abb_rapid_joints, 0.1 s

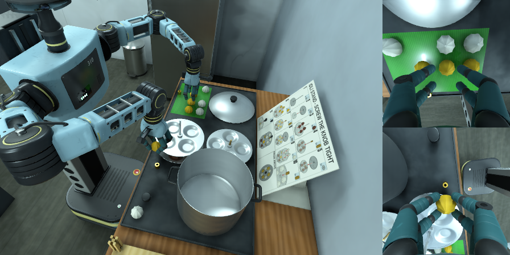R joints 114 37 -107 112 -74 82 77, 415 -104 934, 0 -1 -100, -99 11 0, 19, tips 19 -18 130, 19 17 130, -19 18 130, -19 -17 130. L joints 90 68 -93 112 -92 86 -46, 440 291 864, 0 0 -100, 0 -100 0, 38, tips 19 27 131, 19 -27 131, -19 -28 131, -19 27 131. Torso joints 619. Base. Camera 630 -539 1556, -14 66 -74, 96 27 5
T_ROB_R: MoveAbsJ [114.0,36.8,-107.2,112.1,-73.5,81.6,77.5], vmax, fine, tool0;
T_ROB_R: g_MoveTo 18.7;
T_ROB_R: Set_thumb [18.9,-18.3,130.3];
T_ROB_R: Set_index [18.6,16.5,130.3];
T_ROB_R: Set_middle [-18.6,18.1,130.2];
T_ROB_R: Set_ring [-18.6,-17.4,130.2];
T_ROB_L: MoveAbsJ [89.7,68.1,-93.4,111.9,-91.7,86.4,-45.9], vmax, fine, tool0;
T_ROB_L: g_MoveTo 38.1;
T_ROB_L: Set_thumb [18.6,27.1,131.0];
T_ROB_L: Set_index [18.6,-27.1,131.4];
T_ROB_L: Set_middle [-18.6,-27.6,131.3];
T_ROB_L: Set_ring [-18.6,27.5,131.0];
Set_torso [618.6];
Set_base [0.0,0.0,0.0];

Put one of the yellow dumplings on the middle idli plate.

T_ROB_R: MoveAbsJ [111.3,26.5,-106.1,102.7,-72.6,80.3,81.6], vmax, fine, tool0;
T_ROB_R: g_MoveTo 4.2;
T_ROB_R: Set_thumb [18.8,-17.3,130.2];
T_ROB_R: Set_index [18.6,12.5,128.7];
T_ROB_R: Set_middle [-18.6,14.3,128.9];
T_ROB_R: Set_ring [-18.6,-12.1,128.5];
T_ROB_L: MoveAbsJ [89.7,68.1,-93.4,112.0,-91.7,86.4,-45.8], vmax, fine, tool0;
T_ROB_L: g_MoveTo 37.8;
T_ROB_L: Set_thumb [18.6,26.8,131.0];
T_ROB_L: Set_index [18.6,-27.3,131.3];
T_ROB_L: Set_middle [-18.6,-28.4,131.3];
T_ROB_L: Set_ring [-18.6,28.1,131.0];
Set_base [-0.1,0.1,0.0];
